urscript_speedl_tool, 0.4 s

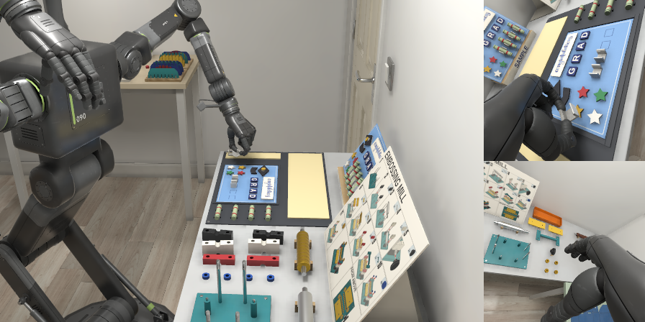R -294 291 868, -1 100 0, 89 1 -45, 96, tips 15 -12 123, 21 106 124, 4 106 125, -13 107 122, -28 104 102. L -26 775 1641, -1 100 0, -65 0 76, 6, tips 18 -32 107, 18 -60 108, 7 -45 62, -10 -43 55, -22 -42 51. Base. Camera 818, -1 44 90, 100 2 0

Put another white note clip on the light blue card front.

speedl(in_tool([0.000, -0.002, -0.001, 0.00, 0.00, 0.00]), a=5) # right
rq_move(0) # right
set_thumb([0.000, 0.000, 0.000]) # right
set_index([0.000, 0.000, 0.000]) # right
set_middle([0.000, 0.000, 0.000]) # right
set_ring([0.000, 0.000, 0.000]) # right
set_little([0.000, 0.000, 0.000]) # right
speedl(in_tool([0.155, -0.115, 0.001, 0.00, -0.01, -0.72]), a=5) # left
rq_move(255) # left
set_thumb([0.000, 0.000, 0.000]) # left
set_index([0.000, 0.000, 0.000]) # left
set_middle([0.000, 0.000, 0.000]) # left
set_ring([0.000, 0.000, 0.000]) # left
set_little([0.000, 0.000, 0.000]) # left
set_base([0.000, 0.000, 0.000])
